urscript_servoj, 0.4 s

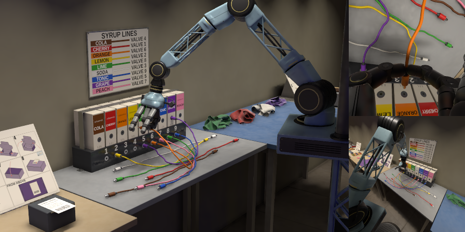R joints 19 40 25 98 -8 37 -80, 787 37 176, 13 19 -97, 8 98 20, 0, tips 0 -14 158, 30 114 165, 0 9 160, -30 115 165. Torso joints 583. Base. Camera -78 2043 781, 34 -91 -24, -94 -35 0
servoj([0.3336, 0.6957, 0.4343, 1.7120, -0.1383, 0.6536, -1.3877])
rq_move(255)
set_thumb([0.000, -0.014, 0.158])
set_index([0.030, 0.114, 0.165])
set_middle([0.000, 0.009, 0.160])
set_ring([-0.030, 0.115, 0.165])
set_torso([0.583])
set_base([0.000, 0.000, 0.0000])

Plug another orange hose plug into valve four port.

servoj([0.3210, 0.7959, 0.3401, 1.7475, -0.1315, 0.4807, -1.2652])
set_thumb([0.000, -0.010, 0.156])
set_middle([0.000, 0.003, 0.157])
set_ring([-0.030, 0.114, 0.165])
set_base([0.000, 0.000, -0.0002])
